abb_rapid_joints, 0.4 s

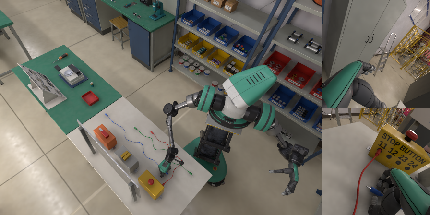R joints 15 50 -32 99 22 -56 62, 498 -306 -4, 4 14 -99, 92 -38 -2, 15, tips 17 26 106, 17 68 108, 6 43 74, -10 40 66, -21 39 60. L joints 28 50 19 129 59 -84 93, 477 290 491, 57 -72 -41, -76 -65 9, 96, tips 15 12 123, 21 -106 124, 4 -106 125, -13 -107 122, -28 -104 102. Torso joints 317. Base. Camera 1002 -229 1566, -56 -18 -81, -36 93 5
T_ROB_R: MoveAbsJ [14.9,50.1,-31.9,99.0,21.8,-55.9,62.4], vmax, fine, tool0;
T_ROB_R: g_MoveTo 14.8;
T_ROB_R: Set_thumb [16.8,26.0,106.0];
T_ROB_R: Set_index [17.3,68.2,108.0];
T_ROB_R: Set_middle [6.3,43.5,74.0];
T_ROB_R: Set_ring [-9.7,40.2,65.7];
T_ROB_R: Set_little [-21.0,38.7,59.6];
T_ROB_L: MoveAbsJ [28.4,50.0,18.8,129.3,58.9,-83.8,92.9], vmax, fine, tool0;
T_ROB_L: g_MoveTo 96.0;
T_ROB_L: Set_thumb [15.0,12.0,123.1];
T_ROB_L: Set_index [21.1,-105.6,124.2];
T_ROB_L: Set_middle [4.0,-106.2,125.3];
T_ROB_L: Set_ring [-12.6,-106.9,121.5];
T_ROB_L: Set_little [-28.1,-104.4,102.2];
Set_torso [317.5];
Set_base [0.0,0.0,0.0];

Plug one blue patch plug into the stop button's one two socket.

T_ROB_R: MoveAbsJ [14.9,50.0,-31.9,98.8,21.7,-55.8,62.4], vmax, fine, tool0;
T_ROB_R: g_MoveTo 8.1;
T_ROB_R: Set_thumb [17.8,31.0,106.0];
T_ROB_R: Set_index [18.1,64.2,107.2];
T_ROB_R: Set_middle [6.3,43.7,73.8];
T_ROB_R: Set_ring [-9.8,40.2,66.2];
T_ROB_R: Set_little [-20.7,38.8,59.7];
